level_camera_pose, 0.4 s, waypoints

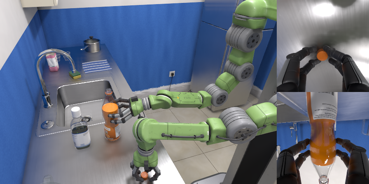R -122 569 717, -97 22 -11, 11 0 -99, 67, tips 19 -41 146, 18 42 146, -18 43 146, -18 -42 146. L 28 711 483, 0 100 0, 100 0 3, 15, tips 21 7 145, 18 -24 145, -18 -12 146, -18 25 145. Camera 1634, 0 54 84, 100 0 0
R469642429403522489511500401067t500500500i500500500m500500500r500500500 L507678371500600500600500503015t500500500i500500500m500500500r500500500

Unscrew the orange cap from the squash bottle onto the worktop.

R469642429403522489511500401098t500481500i500519500m500519500r500481500 L507672371500600500600500503058t497530500i500483501m500475500r500518501
